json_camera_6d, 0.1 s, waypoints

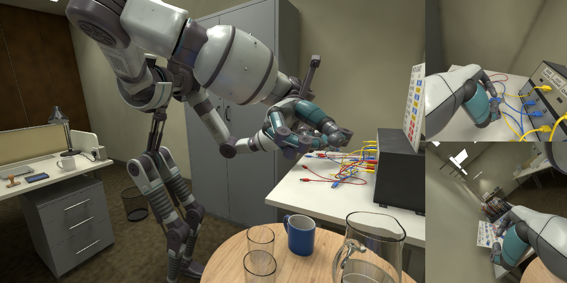R 170 10 300, 36 52 -77, -93 15 -33, 7, tips 24 39 133, 26 78 135, 9 54 93. L 687 45 1164, 68 70 -21, -49 22 -85, 0, tips 22 -43 134, 27 -71 137, 9 -56 78. Base. Camera 1251, -7 -97 -24
{"right": {"position": [0.170, 0.010, 0.300], "rotation": [0.058, -0.838, -0.543, -0.931, 0.151, -0.333], "gripper": 0.007, "thumb": [0.024, 0.039, 0.133], "index": [0.026, 0.078, 0.135], "middle": [0.009, 0.054, 0.093]}, "left": {"position": [0.687, 0.045, 1.164], "rotation": [0.543, -0.683, -0.488, -0.487, 0.217, -0.846], "gripper": 0.000, "thumb": [0.022, -0.043, 0.134], "index": [0.027, -0.071, 0.137], "middle": [0.009, -0.056, 0.078]}, "base": [0.000, 0.000, 0.000]}

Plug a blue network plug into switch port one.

{"right": {"position": [0.169, 0.010, 0.300], "rotation": [0.055, -0.837, -0.545, -0.932, 0.152, -0.328], "gripper": 0.007, "thumb": [0.024, 0.039, 0.133], "index": [0.026, 0.078, 0.135], "middle": [0.009, 0.054, 0.092]}, "left": {"position": [0.696, 0.044, 1.168], "rotation": [0.552, -0.682, -0.480, -0.469, 0.223, -0.855], "gripper": 0.001, "thumb": [0.026, -0.056, 0.127], "index": [0.030, -0.057, 0.127], "middle": [0.009, -0.056, 0.077]}, "base": [0.000, 0.000, 0.000]}
